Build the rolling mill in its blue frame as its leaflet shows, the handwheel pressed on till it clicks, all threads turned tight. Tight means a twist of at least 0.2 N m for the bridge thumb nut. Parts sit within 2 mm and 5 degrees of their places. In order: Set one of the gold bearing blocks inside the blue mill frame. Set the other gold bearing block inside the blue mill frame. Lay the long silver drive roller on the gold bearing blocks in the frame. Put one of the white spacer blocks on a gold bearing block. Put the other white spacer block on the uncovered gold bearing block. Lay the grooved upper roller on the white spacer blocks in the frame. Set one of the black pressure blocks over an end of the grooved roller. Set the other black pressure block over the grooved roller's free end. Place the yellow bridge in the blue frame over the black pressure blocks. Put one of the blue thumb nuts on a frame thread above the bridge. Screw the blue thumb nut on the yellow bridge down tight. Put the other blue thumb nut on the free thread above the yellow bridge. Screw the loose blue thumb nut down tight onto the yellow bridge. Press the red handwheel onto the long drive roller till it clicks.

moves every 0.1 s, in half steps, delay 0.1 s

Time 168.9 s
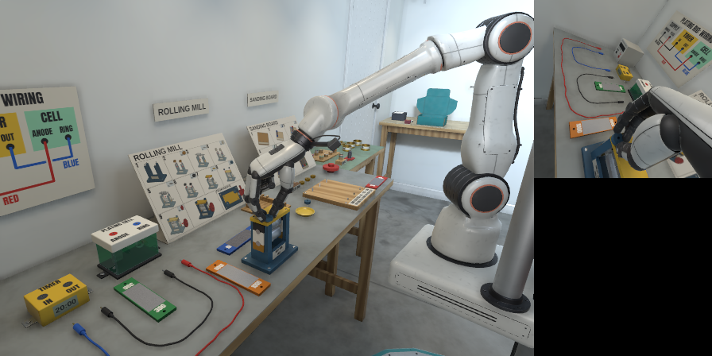C520 R503595437496600498402496483007t513555675i535587677m509580676r485561579l469560572e631490440

R503498492500530500500t519542479m499483491
R501498492500530500500
R501498492500528500500t521541479i495478491
R501496492500528500500
R501498492500530500500t523542479i495477491
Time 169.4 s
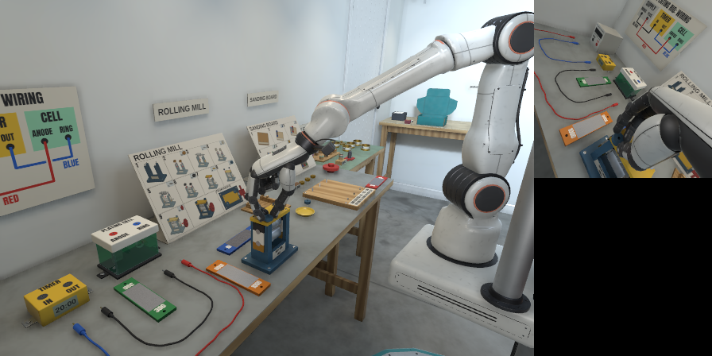C520 R504595437496600499401496509006t512556674i535586677m508580676r485561579l469560572e634490439

R501498492501530502500
R499498490501536502500
R499498490498542501500t525542479i494477491
R499498490498546501500
R496498490500556500500t514540481i494480493
